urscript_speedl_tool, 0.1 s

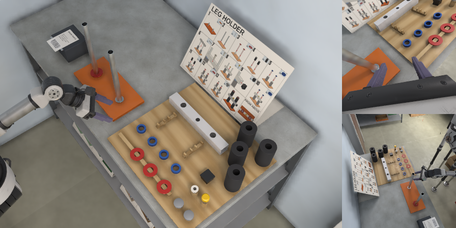R -229 1169 793, 74 67 6, 8 0 -100, 67. Camera 2039, 0 83 55, 100 0 0

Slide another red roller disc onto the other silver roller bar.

speedl(in_tool([0.086, 0.196, 0.097, -0.07, -0.02, 0.11]), a=5)
rq_move(100)
